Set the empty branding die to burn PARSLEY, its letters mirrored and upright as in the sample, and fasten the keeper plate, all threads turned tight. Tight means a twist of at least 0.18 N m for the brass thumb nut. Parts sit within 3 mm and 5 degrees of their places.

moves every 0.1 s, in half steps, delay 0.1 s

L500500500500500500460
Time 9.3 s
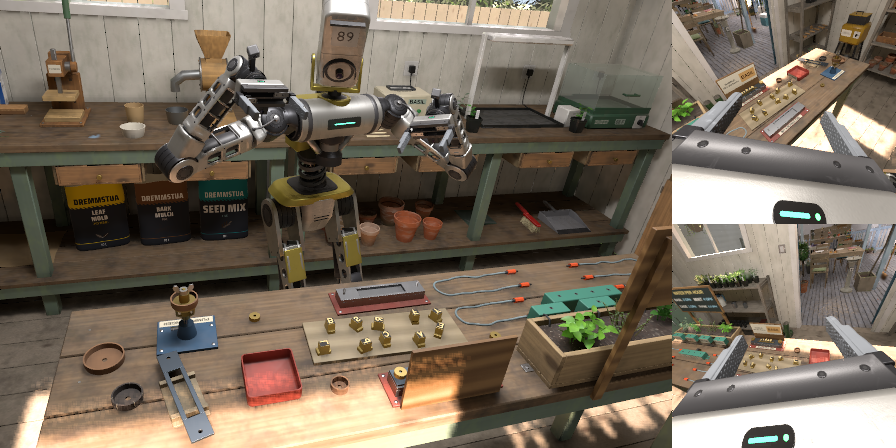C529 R480580512552521417417492445110e410628549 L568611562460536416419529551110e621649638

L504506501506490499460
L510516502517476498460
L516526504530462497460
L519538505539450499460
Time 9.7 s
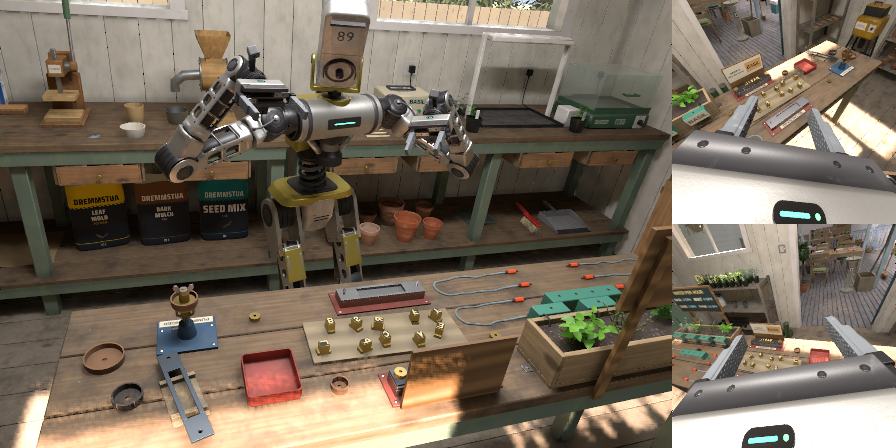C529 R480580512552521417417492445110e410628549 L569613562471544415413526543070e623646636

L521546507544442504500e508428448
L522550511543438508500e512412464
L522556513542436512500e514410476
L519564515542436516500e506420481
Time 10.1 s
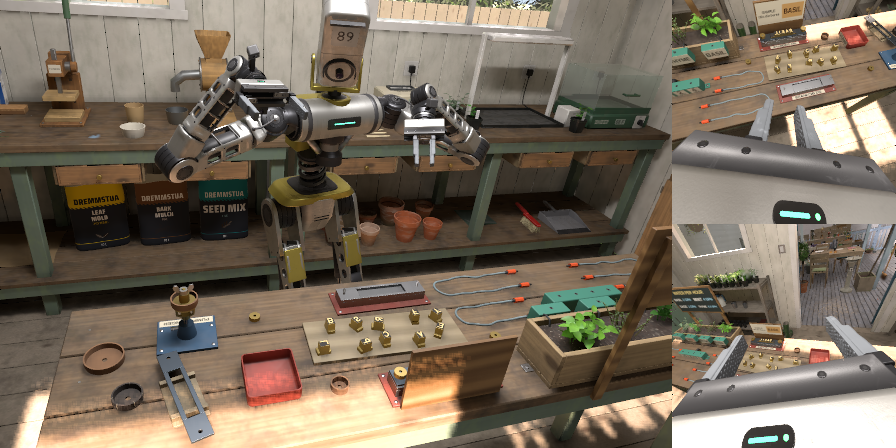C529 R480580512552521417417492445110e410628549 L574624564504569428401513507030e625631627

L517578516539438519500e506440493
L513596515536438523500e504460499
L511610513528448521500e504484507
L506620510517464514500e504522511
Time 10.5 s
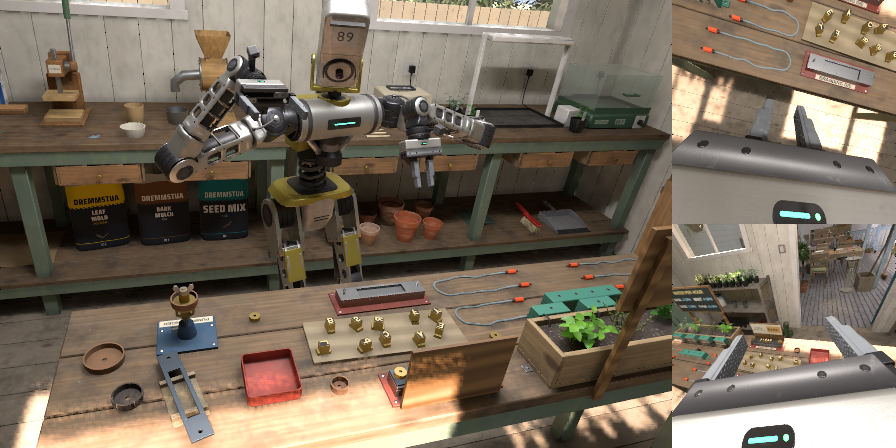C529 R480580512552521417417492445110e410628549 L577643567520588456407503463030e626617625

L503606507508480508500
L499578504503492505500
L500544502
L500516500
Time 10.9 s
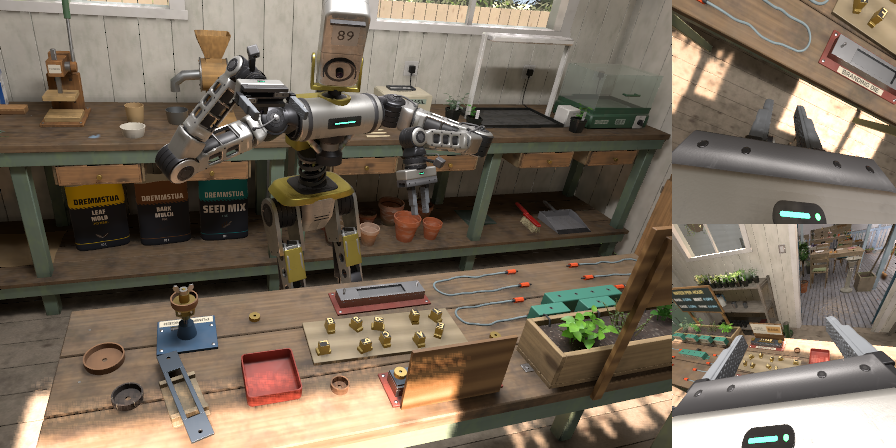C529 R480580512552521417417492445110e410628548 L578663568520591464413500451030e626624627

hold
L498500500
hold
B500500498
B501500492
B503500485
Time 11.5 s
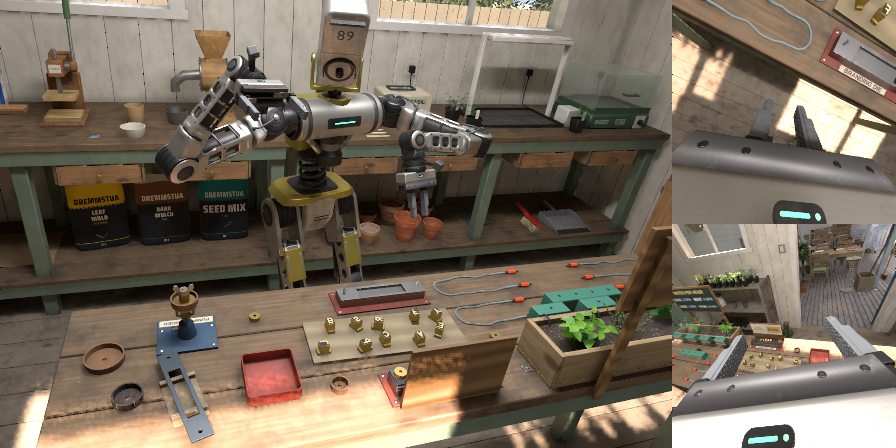C529 R479580512552521417417492445110e410628549 L578664568520591464413500451030e626625627

B504500477
B505500470
R498500501 B507500462
B508500456
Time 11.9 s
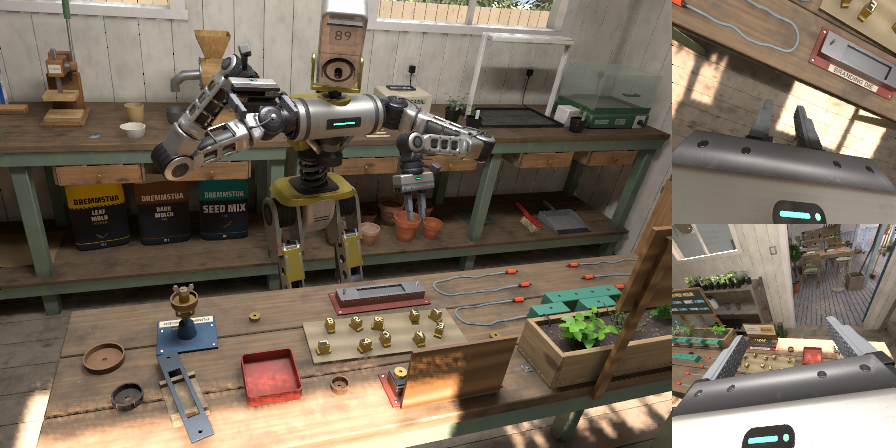C529 R472580513547521414413492451110e405628554 L574664562517591463410500457030e626625618

B509499450
B509499444
R498500500 L498500500 B510499438
B511500433
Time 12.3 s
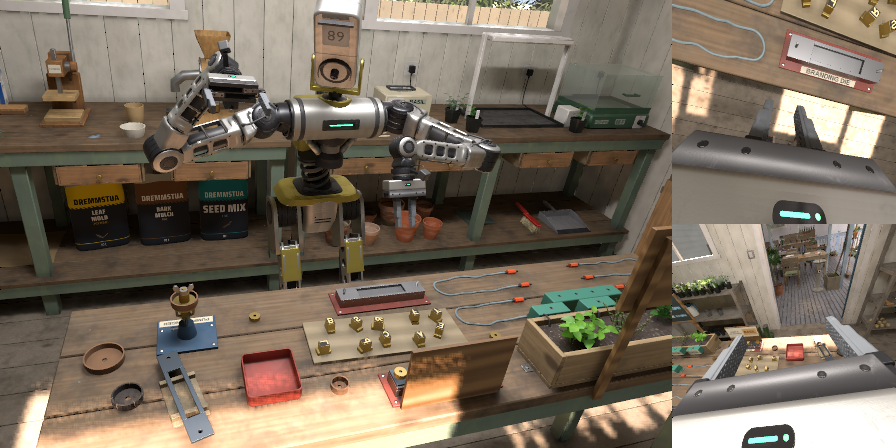C529 R455580516533521408407492465110e395628566 L563664549511591461404500472030e623625596

B512500429
B513499426
B514499423
R498500500 L498498500 B514499421
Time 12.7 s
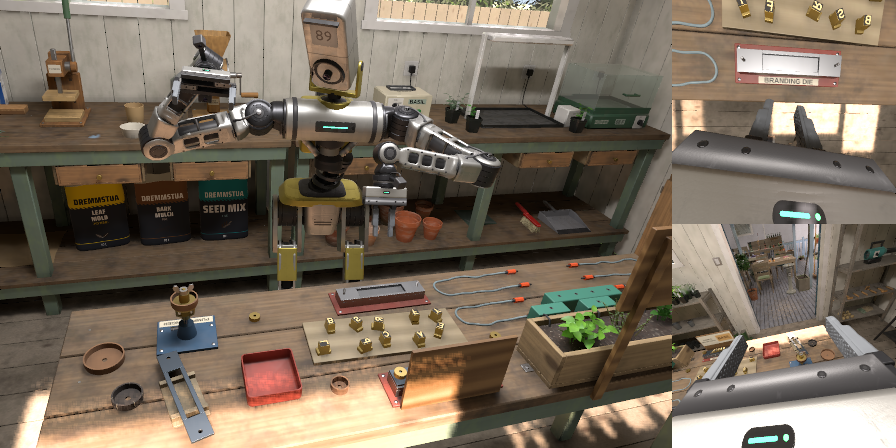C529 R432580525512521403401492486110e385628587 L545664533503591459400500493030e614625566

L498498500500502500500 B514499419
R500500502 L500500500 B514499419
B514499418
B514499419
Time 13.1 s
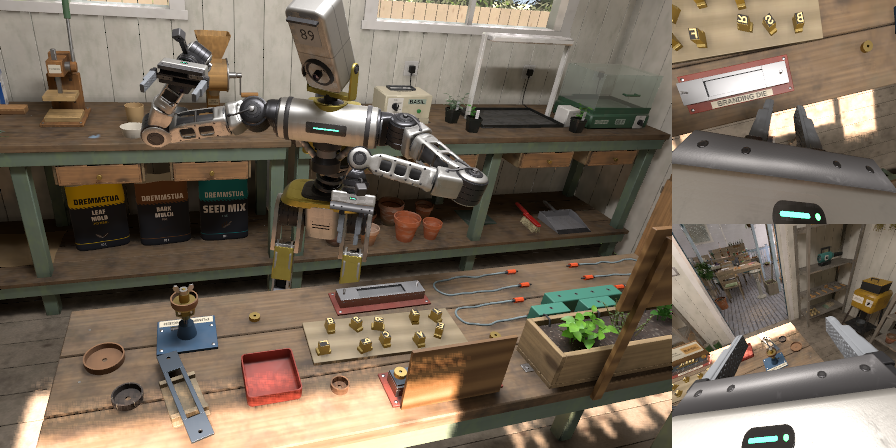C529 R408580540488521403401492511110e378628612 L520664521492591460402500519030e595625536

B513499420
B513499422
B513499425
B512499429
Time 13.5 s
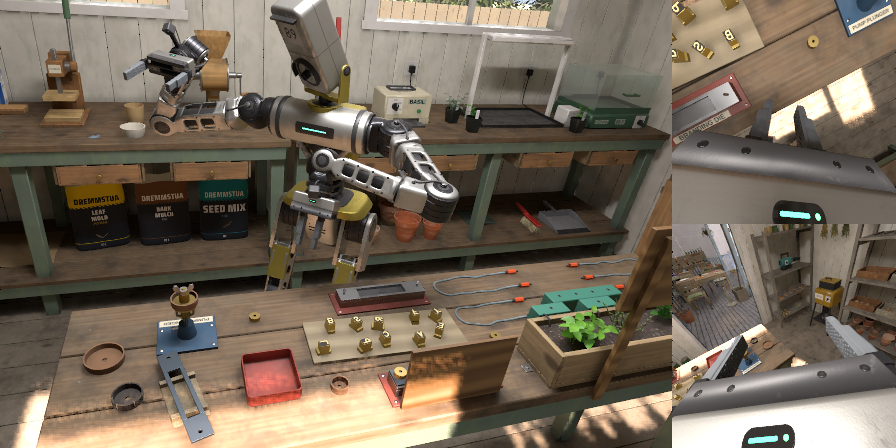C529 R390580562465521409407492535110e379628639 L493664515482591463409500542030e570625511

B511499433
B511499437
B510499442
B509500448
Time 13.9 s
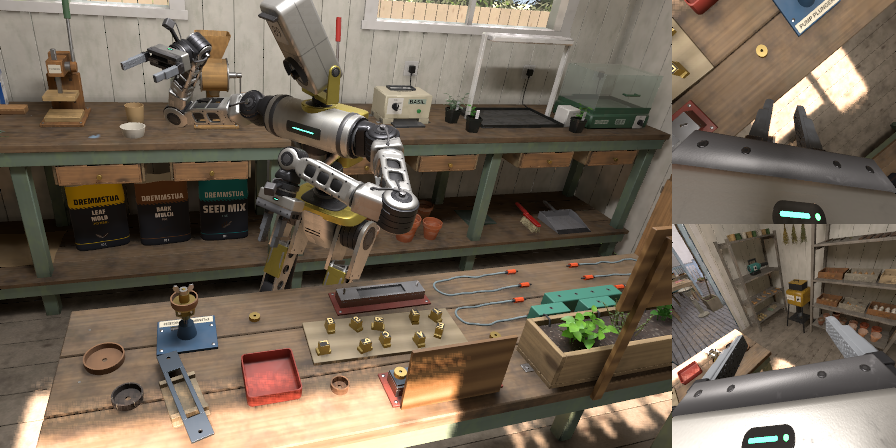C529 R379580583446521418416492553110e384628660 L470664516475591467420500560030e544625496

R500500498 B508500455
B507500461
B505500468
L502500500500498500500 B504500475
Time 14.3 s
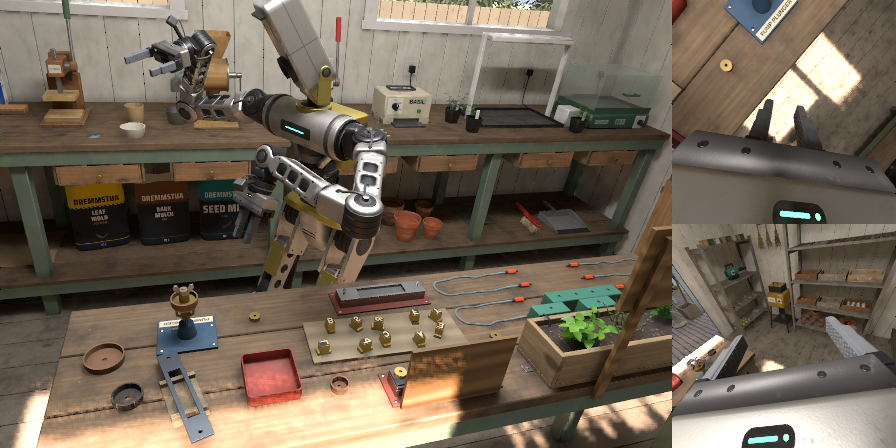C529 R374580598435521427424492565110e390628674 L454664519471591471430500571030e525625488

B503500483
R500500498 L500500498 B502500490
L500500498 B501500498
B501500507
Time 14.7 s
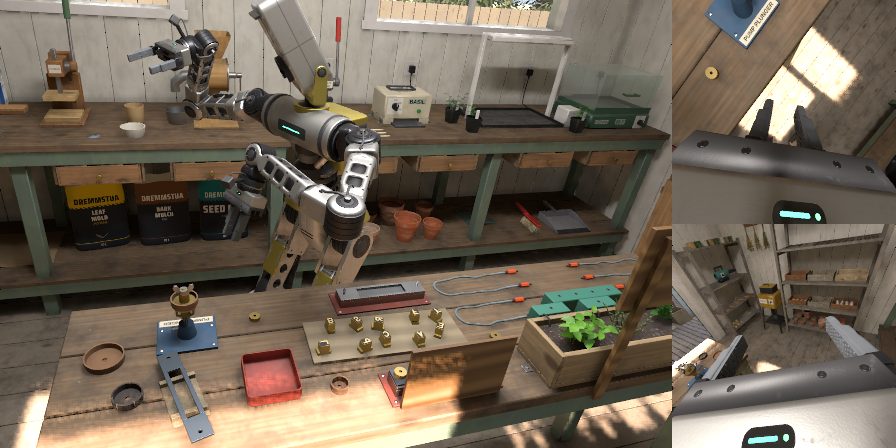C529 R372580604431521431428492569110e393628680 L448664520469591473433500575030e517625486

B503500516
B505500525
R499500496 B507500533
B509500541
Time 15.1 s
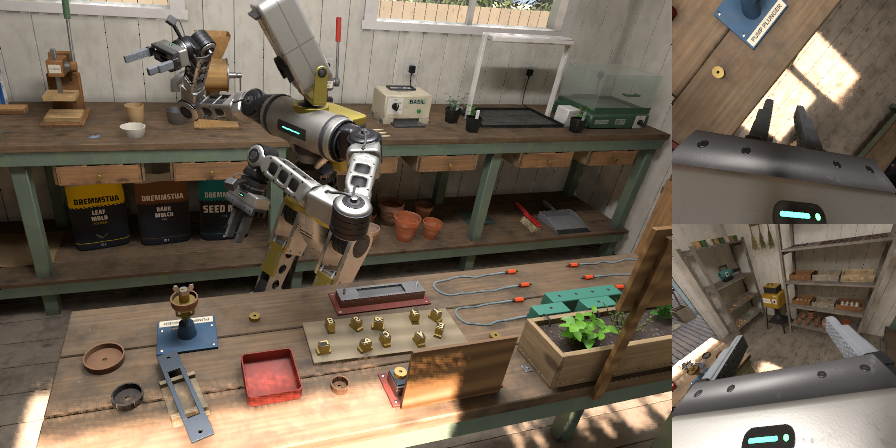C529 R372580598434521428425492566110e389628674 L452664517471591472430500572030e521625486

L502500499 B510500549
B511501556
B513501562
R500500498 B514501567
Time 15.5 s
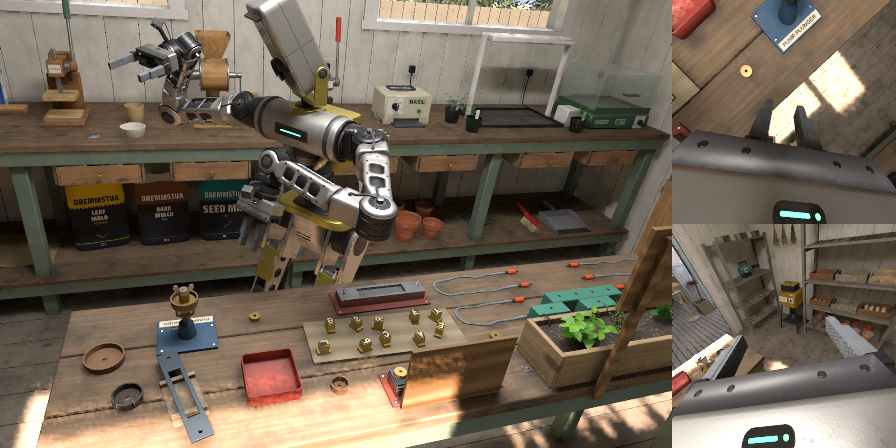C529 R372580572447521418415492552110e374627647 L465664506476591467419500559030e541625488

B515501572
B515501576
B516501578
B516501579
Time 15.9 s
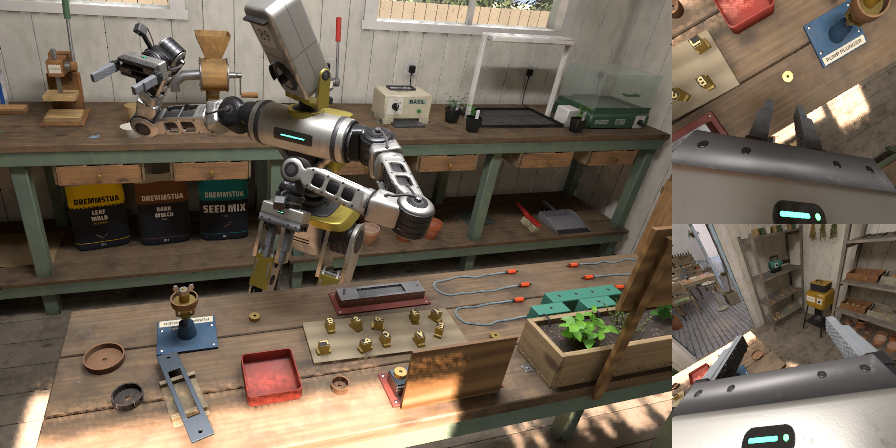C529 R378580543464521409407492535110e366627621 L481664497483591463409500542030e558625493

B516501580
R502500500 B516501580
B516501578
B516501575
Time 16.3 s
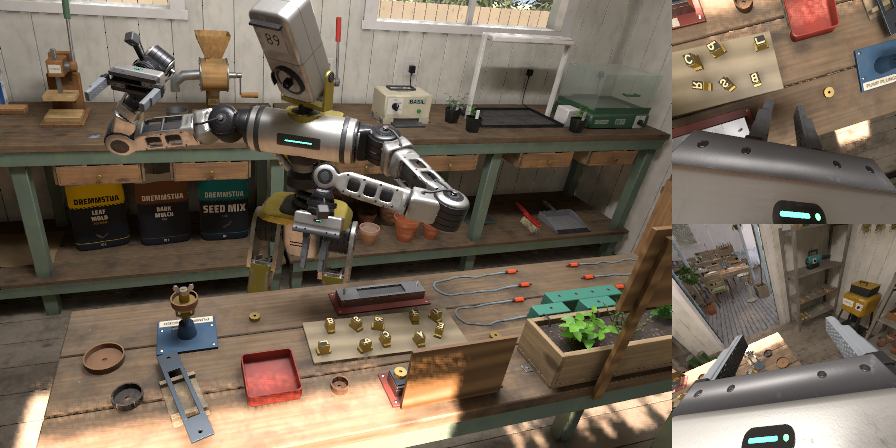C529 R393580509488521403401492511110e362627582 L504664490492591460402500518030e579625505

B515501571
B514501567
B512501562
B511501555
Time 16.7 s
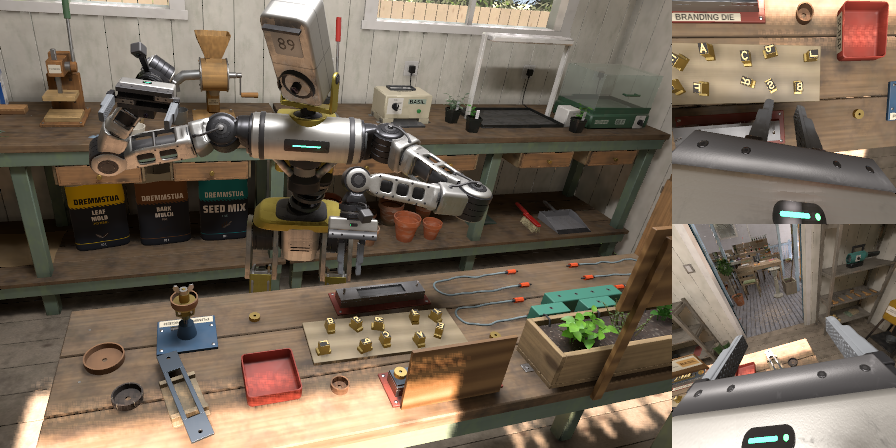C529 R413580482510521403401492489110e367627547 L526664488501591459400500496030e596625520

B510501548
R498500501 B509500541
B507500533
L498500500 B505500524
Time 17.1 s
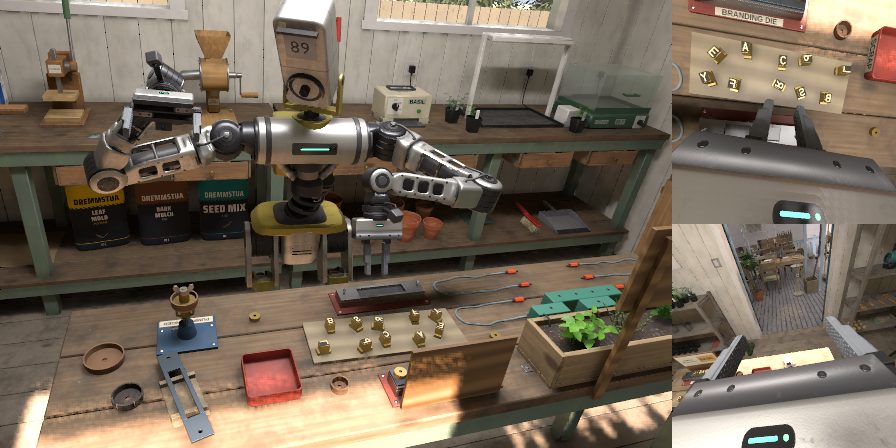C529 R430580467524521405404492474110e375628524 L541664490508591460402500481030e605625532

B503500515
R498500501 L498500500 B501500507
hold
hold
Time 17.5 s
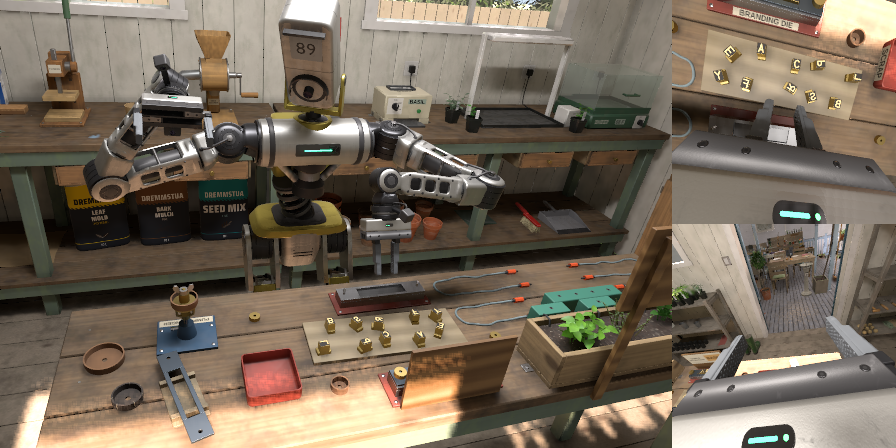C529 R436580462529521407405492469110e378628516 L546664491510591460403500475030e608625536

hold
hold
L487510468488492497500
L472522434477482493500
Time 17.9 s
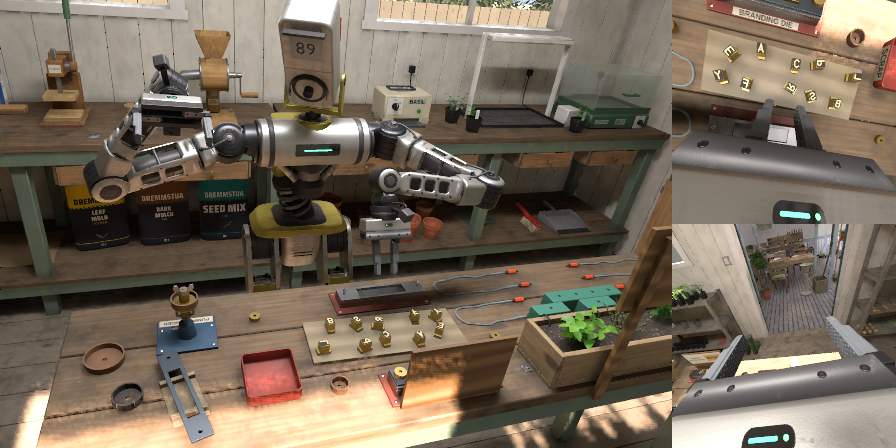C529 R436580463529521407405492469110e378628516 L545664491510591459403500475030e608625536

L460536407470476489500
L457548394466472486500e413516431
L460558405468474486500e416498437
L470560427474480490500e425486450
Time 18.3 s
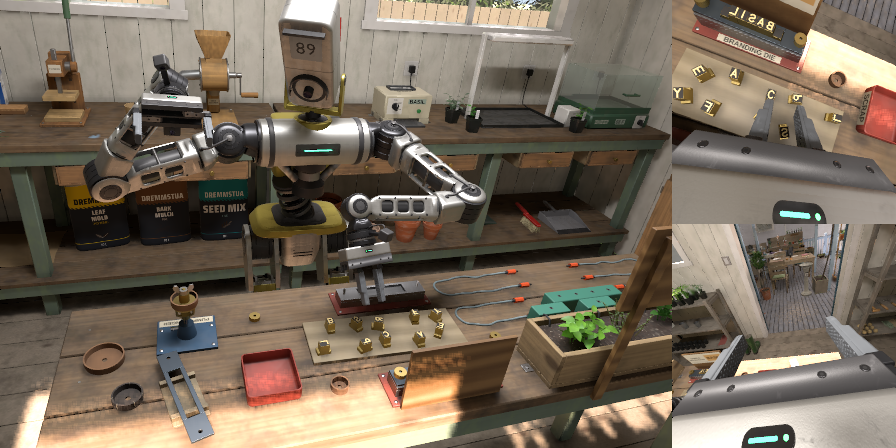C529 R436580463529521407405492469110e378628516 L537673470527578444410501457030e593629523

L485550460485490494500e450480468
L495534485494496499500
L501520496498498500500
L500512500
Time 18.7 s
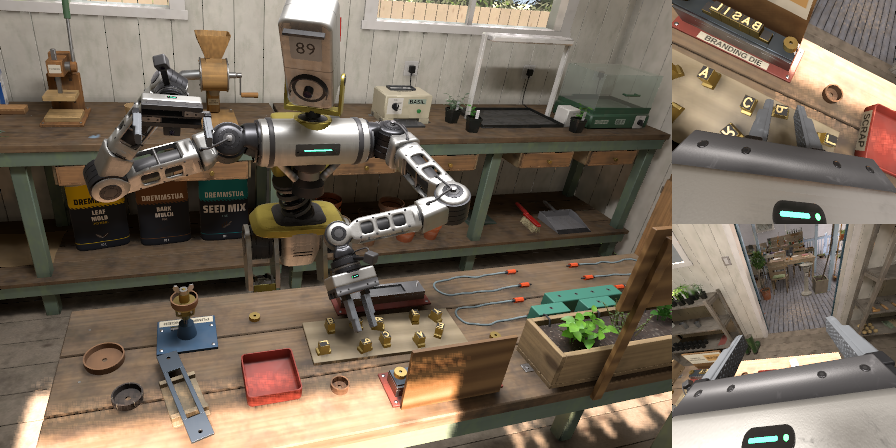C529 R436580463529521407405492469110e378628516 L534683462535571439413500450030e582627516

hold
hold
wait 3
L503514495
L506530491
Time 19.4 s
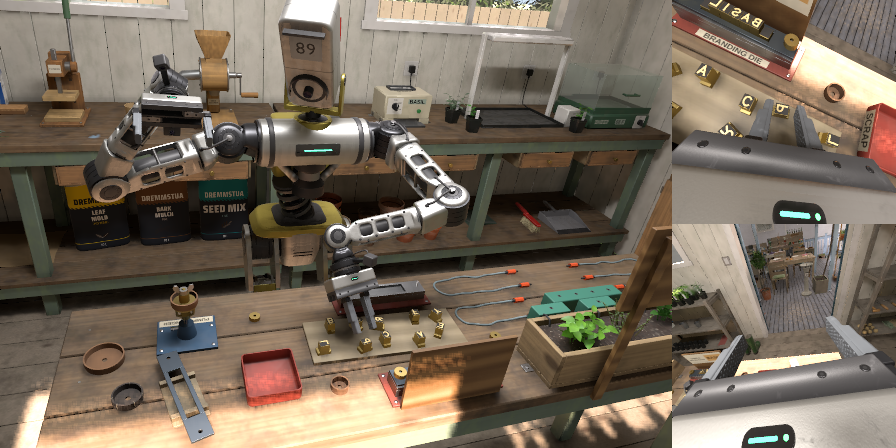C529 R436580463529521407405492469110e378628516 L534684462535571439413500450030e582628516

L503538495
L500534498
L500520500
hold
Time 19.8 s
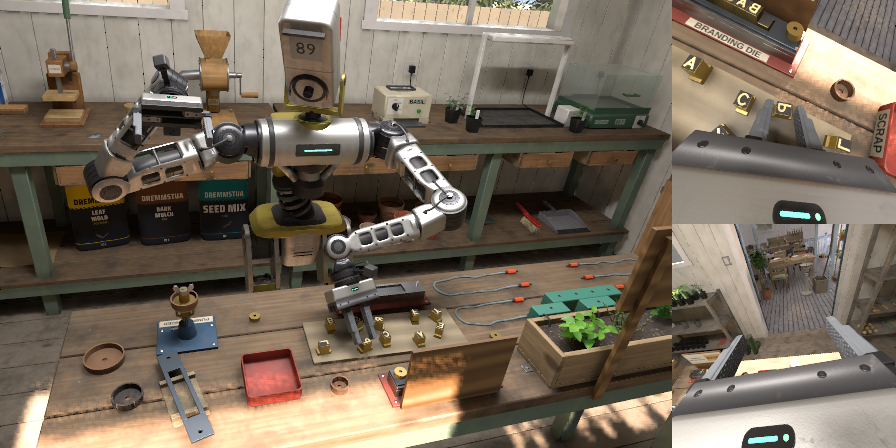C529 R436580463529521407405492469110e378628516 L535691461535571439413500450030e581631516

hold
L500500500500500500482
hold
hold
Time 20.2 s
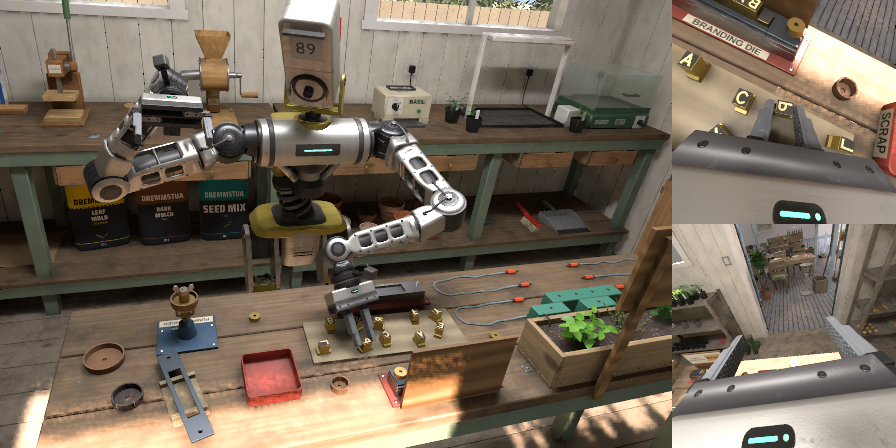C529 R436580463529521407405492469110e378628516 L535691461535571439413500450021e581632516

hold
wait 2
L506468501500504500500
L515436506500512500500
L541424518500536500500
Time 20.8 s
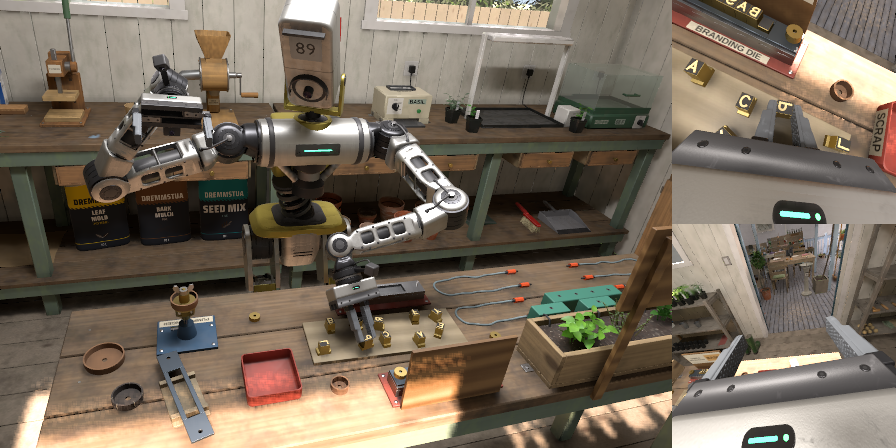C529 R436581463529521407405492469110e378628516 L536687461534571438412500452021e582630517

L564430535500562500500e634426584
L564446550500576500500e639430618
L552464557500580500500e619450641
Re500500500 L533478563500580500500e590460642
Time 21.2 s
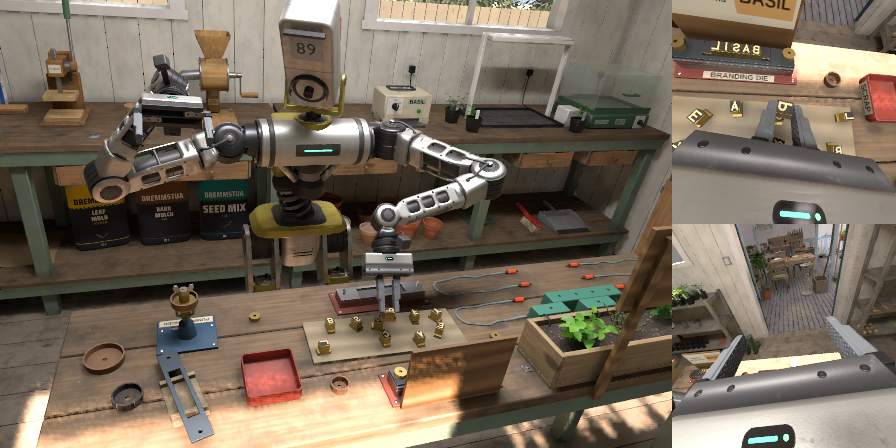C529 R436580463529521407405492468110e378628516 L548674470502571430400500498021e607616534

L517486568502580500500
L499490566500572500500
L486494560500564502500
L481500557500560500500e505450532
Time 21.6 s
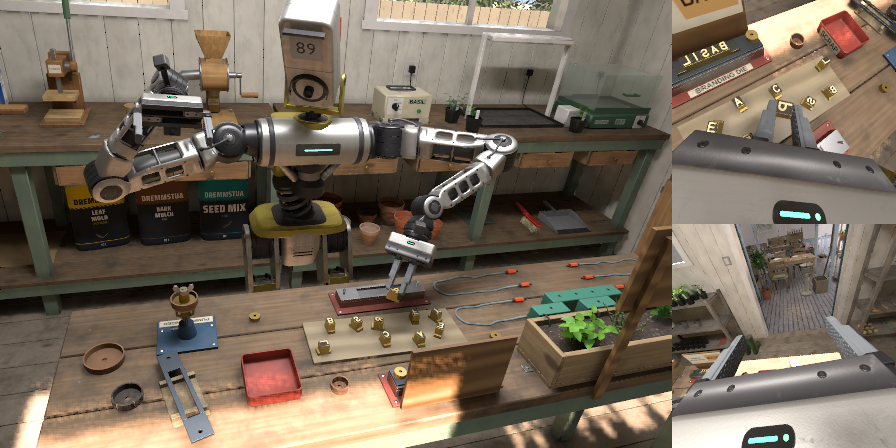C529 R436580463529521407405492468110e378628516 L550670485464571440414500552021e621608561

L478502552500554500500
L473506547500548500500e499482504
L468508548500546498500e506516508
L457518560500552500500e507540504
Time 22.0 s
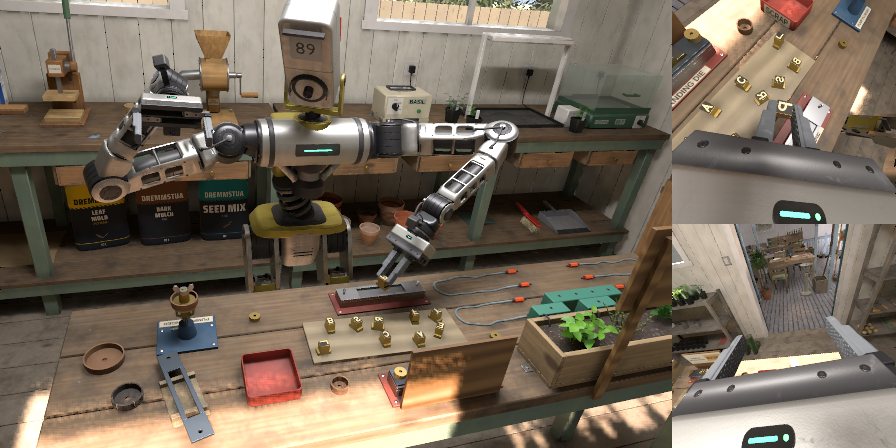C529 R436580463529521407405492469110e378628516 L544671496443571459441500581021e621601565

L447528568500556500500e503542488
L457530552500542500500e497530479
L478528526500522500500e496514481
L492520508
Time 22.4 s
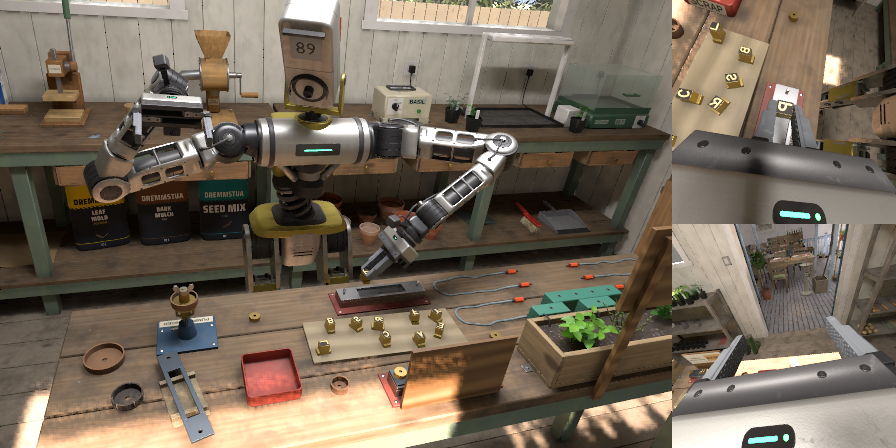C529 R436581463529521407405492469110e378628516 L535677507433571480471500596021e622609563

L500510502
hold
hold
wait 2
L500500500
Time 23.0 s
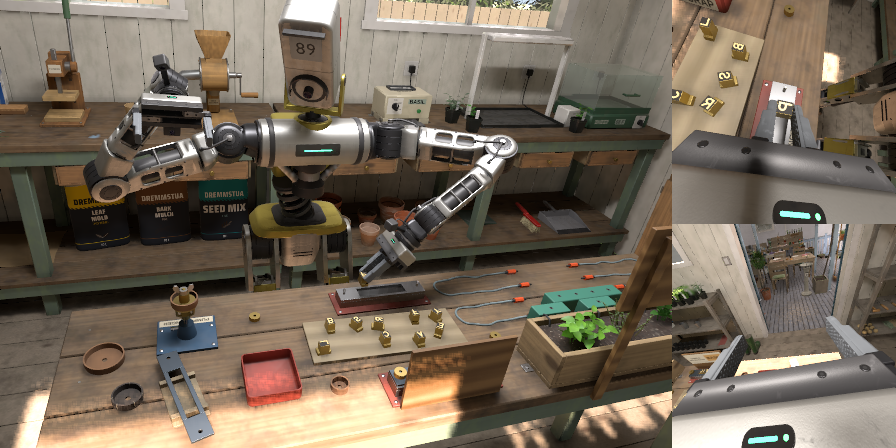C529 R436580463529521407405492469110e378628516 L535679508432571481472500596021e621610562

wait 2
L504516501
L506530501
L504528501
L502516500
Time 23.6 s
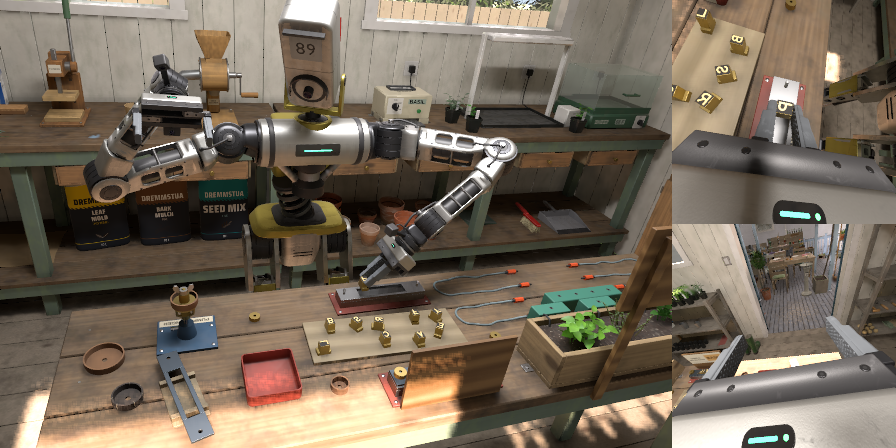C529 R436580463529521407405492469110e378628516 L536683508432571481472500596021e621611561

L502508500
L500504500
hold
L500500500
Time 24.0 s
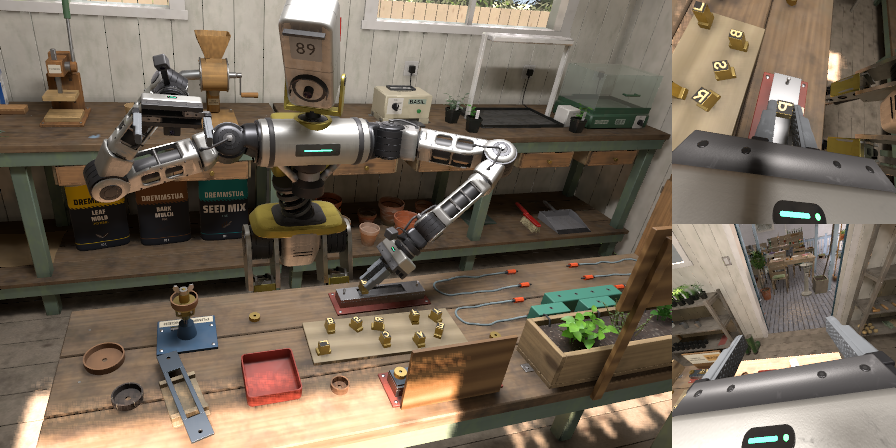C529 R436580463529521407405492469110e378628516 L536685508432571481472500596021e621613561

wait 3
L500500500498502501500
L498504500
L496506499500500500500
L496508499
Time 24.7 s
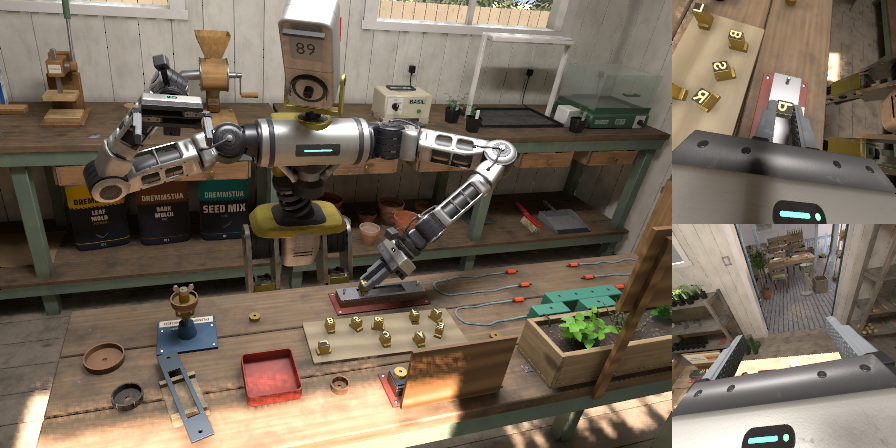C529 R436580463529521407405492469110e378628516 L536685508432571480473500596021e621613561

L500508500
L500508500
L498506500
L496506499
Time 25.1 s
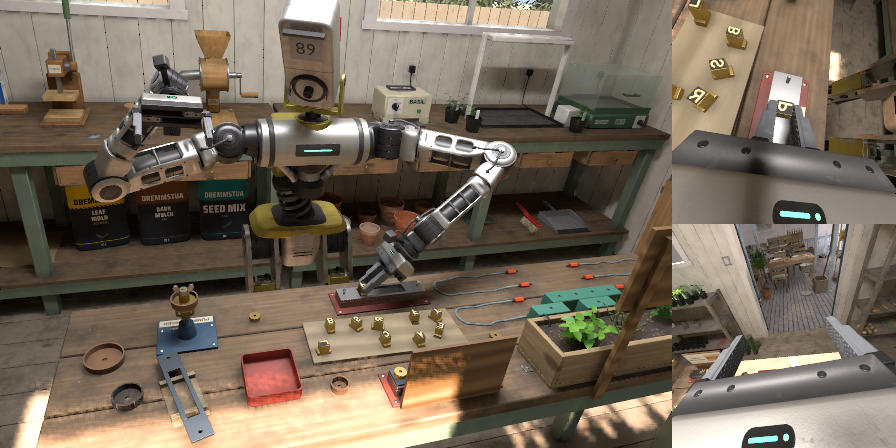C529 R436580463529521407405492469110e378628516 L535687508432571481473500596021e621614560

L496504499500500500510
L498502500500500500509
hold
hold
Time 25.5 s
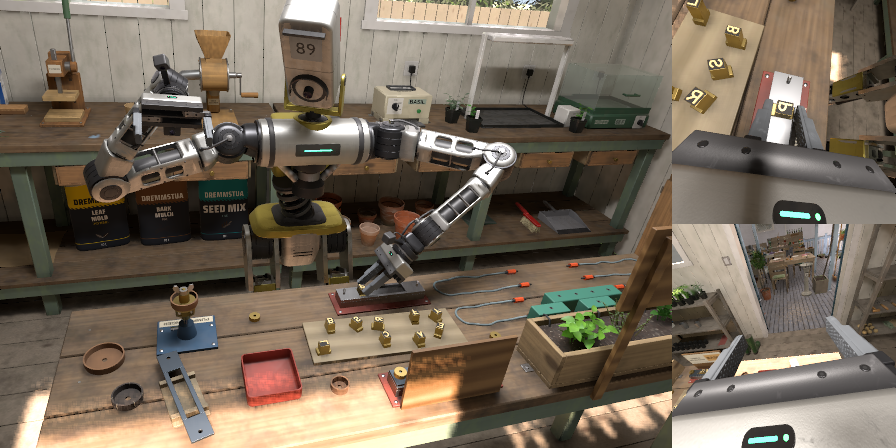C529 R436580463529521407405492469110e378628516 L534688508432571480473500596031e620614559

hold
hold
L506472493
L514446483
L539442456500498500500
